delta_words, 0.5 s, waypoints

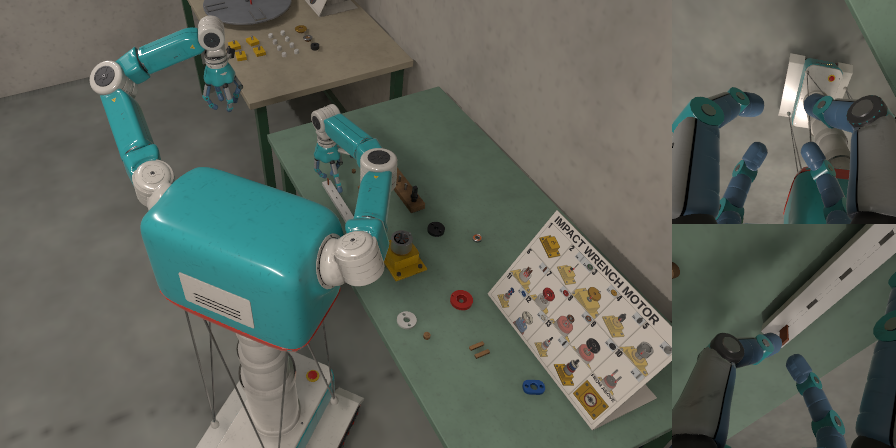R -47 1267 1398, 0 100 0, -92 0 -40, 10, tips 0 -12 123, 92 0 112, 0 12 123, -92 0 112. L -332 997 1404, 1 100 0, 87 -1 49, 43, tips 0 28 123, 28 0 123, 0 -28 123, -29 0 123. Base. Camera 1329, -1 73 68, 100 2 0

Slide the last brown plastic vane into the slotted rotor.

R left 1 down 23 tipaway 0 open 4t500498500i504500496m500502500r497500497 L open 1t500500500i500500500m500500500r499500500 B500500500
